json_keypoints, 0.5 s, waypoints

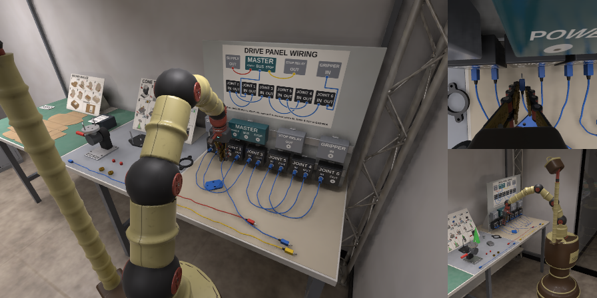R 638 332 83, 19 5 -98, 25 -97 0, 13. Base. Camera -60 -323 736, 62 58 -54, 67 -74 -3
{"arm": {"points": [615.3, 325.7, 200.3, 633.5, 347.4, 82.6, 641.7, 315.7, 82.5]}, "base": [0.0, 0.0, 0.000]}

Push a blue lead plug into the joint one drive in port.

{"arm": {"points": [619.5, 326.1, 200.8, 639.4, 341.8, 83.1, 644.5, 322.5, 83.1]}, "base": [0.3, 0.1, 0.000]}
